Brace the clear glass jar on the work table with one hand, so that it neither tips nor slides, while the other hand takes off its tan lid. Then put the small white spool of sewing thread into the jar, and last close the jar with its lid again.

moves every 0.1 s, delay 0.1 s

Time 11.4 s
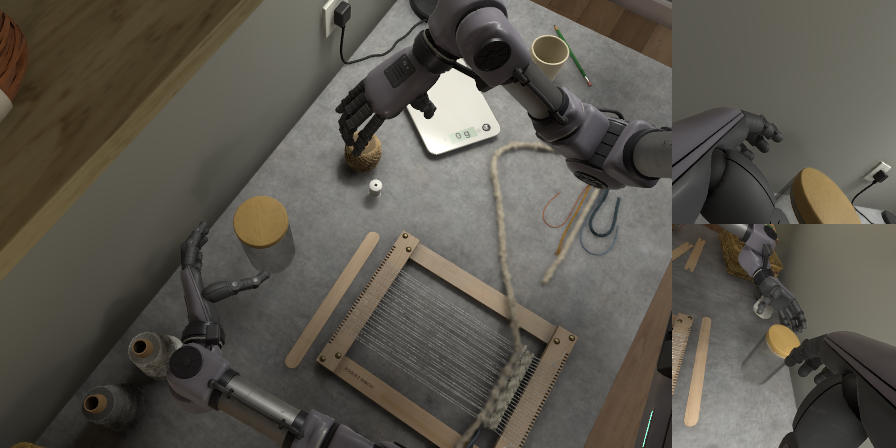C569 R526682359500600500410500457096t515480618i527614619m505614621r483615617l459610598e608680347 L462710318558526578580500440096t515520618i527386619m505385621r483385617l459390598e523675231

R500520500e499521501 L500520500e500521500
R500520500e499521501 L500520500e501522500
R500516500e498520504 L500515500e503523500
R500510500e498514503 L500510500e502517500
L500505501e501508500
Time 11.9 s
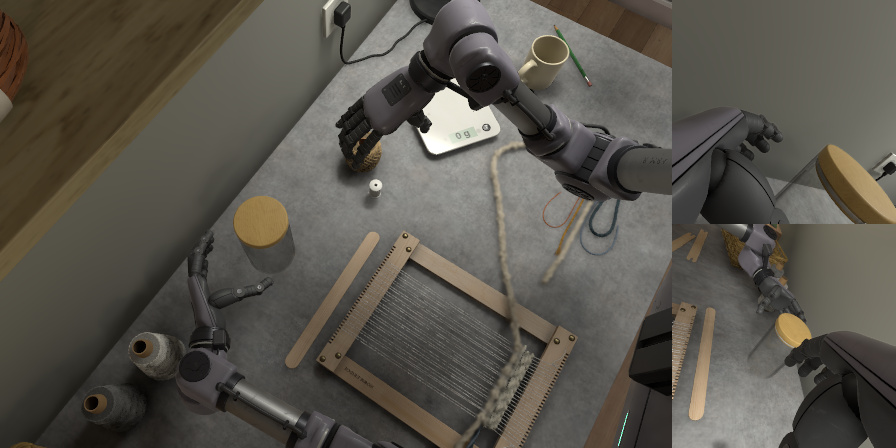C569 R526692359500600500410500456096t515480618i527614619m505614621r483615617l459610598e608691348 L462720318558526578580500440096t515520618i527386619m505385621r483385617l459390598e523686231

R500501500
hold
hold
hold
R492502496500498500500t500501500m500499500r500499501l500499500 L505507507t500499500m500501500l500501500
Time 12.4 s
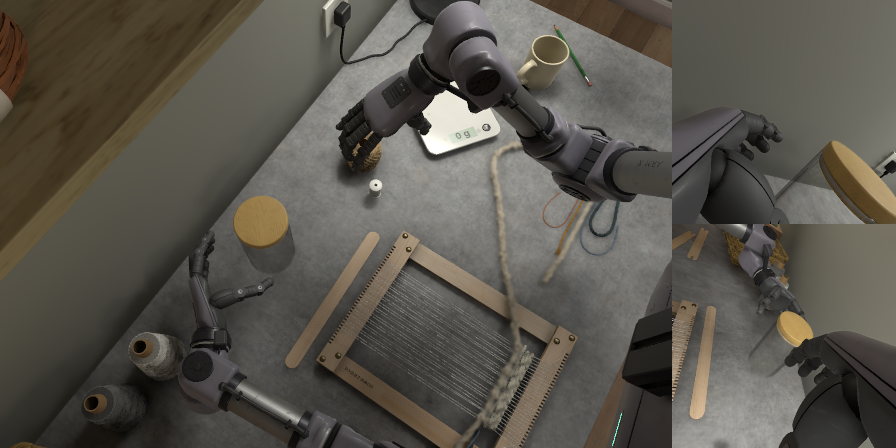C569 R527693359500600500410500456096t515480618i527614619m505614621r483615617l459610598e608692348 L462722318558526578580500440096t515520618i527386619m505385621r483385617l459390598e524688231

R483503492500495500500t500503502i500497502m500497502r500496502l501497502 L511513515i500501501r500501501
R472504486500492500500t500506502i500498501m500498500 L517517522
R467505483500490499500t500500501i500500501m500500501r500498501l500499501 L517516523500500501500t500499501m500502501l500501501
R462506479500489499500t500501500i500499500m500499500r500499501l500499501 L516513521t500497502i500504502m500505503r500504502l501504503
R461505479501489500500t500509502i500495502m500497501 L511507516i499506503r501506503
